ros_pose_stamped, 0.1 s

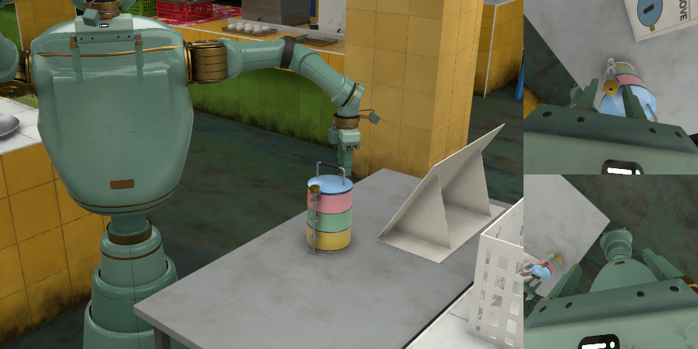R 348 9 1328, 0 0 -100, 0 -100 0, 110. L 130 595 978, 0 -1 -100, 100 -4 0, 44. Base. Camera 1684 70 1661, -90 17 -40, 19 98 -1
right_pose: {position: {x: 0.3481, y: 0.0089, z: 1.3281}, orientation: {x: 1.000, y: 0.000, z: -0.002, w: 0.000}}
right_gripper: {position: 0.1100}
left_pose: {position: {x: 0.1302, y: 0.5947, z: 0.9777}, orientation: {x: 0.720, y: 0.694, z: -0.002, w: 0.002}}
left_gripper: {position: 0.0439}
base: {forward: 0.0000, left: 0.0000, turn_left: 0.000}

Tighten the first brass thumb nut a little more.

right_pose: {position: {x: 0.3482, y: 0.0088, z: 1.3281}, orientation: {x: 1.000, y: 0.000, z: -0.002, w: 0.000}}
left_pose: {position: {x: 0.1300, y: 0.5941, z: 0.9897}, orientation: {x: 0.720, y: 0.693, z: -0.002, w: 0.003}}
base: {forward: 0.0000, left: 0.0001, turn_left: 0.000}
